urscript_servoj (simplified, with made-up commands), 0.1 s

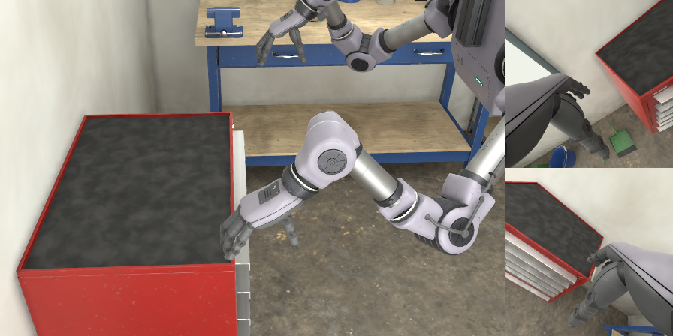R joints 36 33 119 -143 113 -163, 493 -270 423, 0 0 -100, 100 0 0, 96, tips 15 -12 123, 26 105 124, 5 106 125, -16 106 122, -40 102 103. L joints 38 29 99 29 -99 4, 591 427 383, 0 0 -100, -100 0 0, 96, tips 15 12 123, 26 -105 124, 5 -106 125, -16 -106 122, -40 -102 103. Torso joints 529. Base. Camera 637 1154 1039, -3 -82 -57, -100 4 0
right: servoj([0.6312, 0.5835, 2.0741, -2.5011, 1.9699, -2.8491])
right: rq_move(0)
right: set_thumb([0.015, -0.012, 0.123])
right: set_index([0.026, 0.105, 0.124])
right: set_middle([0.005, 0.106, 0.125])
right: set_ring([-0.016, 0.106, 0.122])
right: set_little([-0.040, 0.102, 0.103])
left: servoj([0.6592, 0.5001, 1.7298, 0.5058, -1.7216, 0.0780])
left: rq_move(0)
left: set_thumb([0.015, 0.012, 0.123])
left: set_index([0.026, -0.105, 0.124])
left: set_middle([0.005, -0.106, 0.125])
left: set_ring([-0.016, -0.106, 0.122])
left: set_little([-0.040, -0.102, 0.103])
set_torso([0.529])
set_base([0.000, 0.000, 0.0000])

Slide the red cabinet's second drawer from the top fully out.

right: servoj([0.6309, 0.5826, 2.0744, -2.5007, 1.9721, -2.8486])
left: servoj([0.6593, 0.5009, 1.7298, 0.5064, -1.7238, 0.0774])
set_base([0.047, -0.011, -0.0005])
